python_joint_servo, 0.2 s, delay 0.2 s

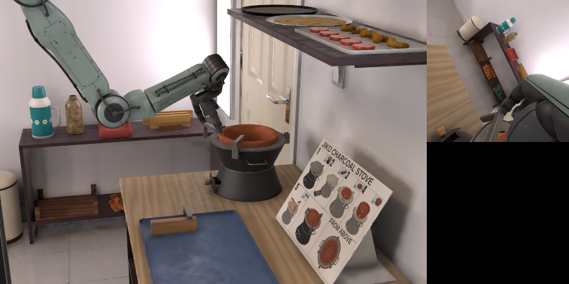R joints -4 23 89 40 -98 -96, 630 170 257, 33 8 -94, -24 97 -1, 52, tips 20 7 149, 19 103 150, 8 54 76, -14 52 68. Torso joints 832. Base. Camera 57 -1643 860, 29 90 -33, 95 -30 0
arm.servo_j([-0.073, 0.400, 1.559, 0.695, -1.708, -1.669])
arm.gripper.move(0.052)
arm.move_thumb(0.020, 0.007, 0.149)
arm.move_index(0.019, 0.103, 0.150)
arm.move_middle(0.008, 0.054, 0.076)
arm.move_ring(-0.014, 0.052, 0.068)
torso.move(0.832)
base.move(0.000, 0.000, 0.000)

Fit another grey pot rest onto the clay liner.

arm.servo_j([-0.173, 0.634, 1.209, 0.698, -1.615, -1.753])
arm.gripper.move(0.037)
arm.move_thumb(0.022, 0.046, 0.144)
arm.move_index(0.023, 0.065, 0.144)
arm.move_middle(0.008, 0.053, 0.076)
